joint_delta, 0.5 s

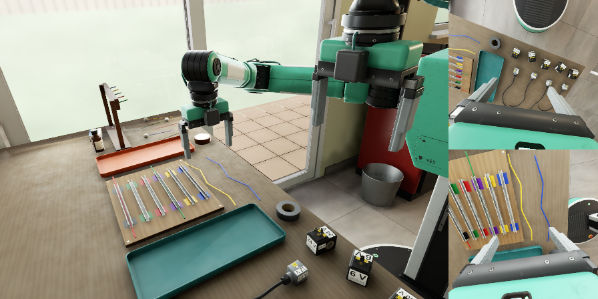R joints 89 65 -72 93 91 -107 -52, 582 -453 138, -1 1 -100, -99 17 1, 110. L joints 123 2 -95 69 -58 98 -113, 572 -83 303, 0 0 -100, 0 100 0, 110. Torso joints 495. Camera 949 102 476, -53 -71 -46, -78 62 -5

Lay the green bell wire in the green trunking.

R496482500480491507491460 L499500500499500500499500
